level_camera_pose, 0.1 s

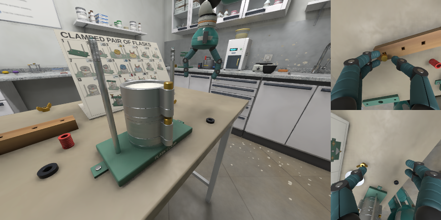R 137 49 456, -1 100 1, 96 2 -27, 88, tips 0 -53 145, 12 52 147, -12 52 147. L -376 114 150, 0 100 0, 90 0 44, 24, tips 0 21 145, 12 -21 147, -12 -20 147. Base. Head -32 24. Camera 176, 0 41 91, 100 0 0
R534512364499600501596502473088t500500500i500500500m500500500 L406528287500600500590500544024t500500500i500500500m500500500 B500500500 E500500

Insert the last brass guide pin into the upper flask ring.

R534512364499600501596502473087 L406528287500600500590500544018t500495500i500505500m500505500
